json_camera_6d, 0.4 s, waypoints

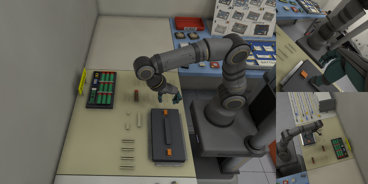R 121 35 804, -2 64 76, 100 2 1, 42, tips 13 12 105, 20 65 105, 6 66 105. Base. Camera 1558, 4 -64 -76
{"arm": {"position": [0.121, 0.035, 0.804], "rotation": [0.013, -0.764, 0.645, 1.000, 0.023, 0.008], "gripper": 0.042, "thumb": [0.013, 0.012, 0.105], "index": [0.020, 0.065, 0.105], "middle": [0.006, 0.066, 0.105]}, "base": [0.000, 0.000, 0.000]}

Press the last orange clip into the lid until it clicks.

{"arm": {"position": [0.115, 0.029, 0.796], "rotation": [0.013, -0.764, 0.645, 1.000, 0.024, 0.008], "gripper": 0.041, "thumb": [0.013, 0.012, 0.105], "index": [0.020, 0.065, 0.105], "middle": [0.006, 0.066, 0.105]}, "base": [0.000, 0.000, 0.000]}
